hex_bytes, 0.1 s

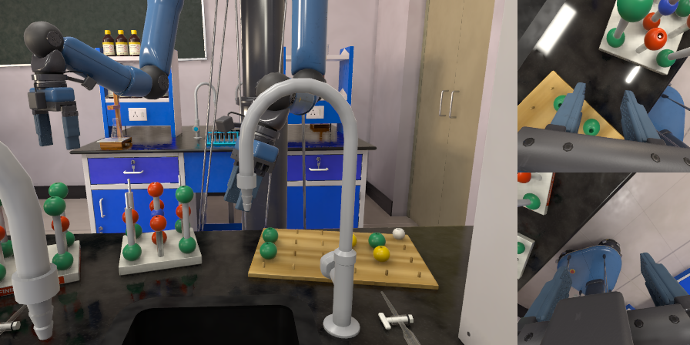R -463 132 846, 0 100 0, -86 0 50, 94. L -43 228 696, -34 93 -17, -45 0 89, 48. Base. Camera 1135, 0 24 97, 100 1 0

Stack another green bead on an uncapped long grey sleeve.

8008008008008008000007097F182B7F78098157D0800800800
